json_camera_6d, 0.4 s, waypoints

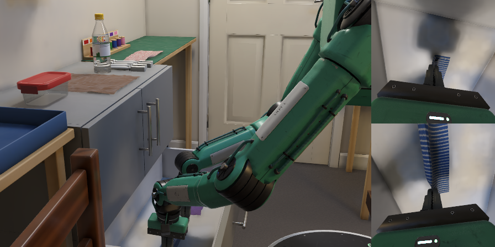R -1 329 1444, -4 94 33, -97 -11 20, 3. L -55 390 1265, -4 94 33, -97 -11 20, 3. Base. Camera 1127, 0 -95 -32
{"right": {"position": [-0.001, 0.329, 1.444], "rotation": [-0.224, 0.317, -0.922, -0.974, -0.110, 0.199], "gripper": 0.003}, "left": {"position": [-0.055, 0.390, 1.265], "rotation": [-0.224, 0.311, -0.924, -0.974, -0.108, 0.200], "gripper": 0.003}, "base": [0.000, 0.000, 0.000]}

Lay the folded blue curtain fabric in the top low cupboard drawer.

{"right": {"position": [0.017, 0.349, 1.447], "rotation": [-0.224, 0.317, -0.922, -0.975, -0.071, 0.213], "gripper": 0.004}, "left": {"position": [-0.038, 0.410, 1.267], "rotation": [-0.224, 0.310, -0.924, -0.975, -0.069, 0.213], "gripper": 0.006}, "base": [0.000, 0.000, 0.000]}
